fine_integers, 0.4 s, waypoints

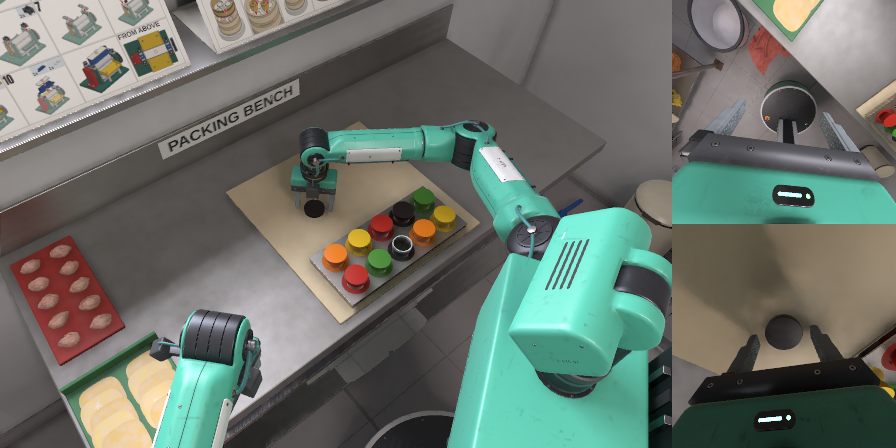R 586 -449 33, 0 1 -100, -96 -26 -1, 75. L 482 135 261, 0 0 -100, 0 -100 0, 110. Base. Camera 261 348 1083, 19 -57 -80, -94 -35 3
58575,-44872,3272,-24908,19022,5,7508,48216,13453,26139,-31402,-8,37,11000,0,0,0

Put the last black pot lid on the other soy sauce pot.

58623,-44900,2520,-24899,19026,-6,7508,48217,13458,26130,-31405,-6,35,11000,0,2,-2
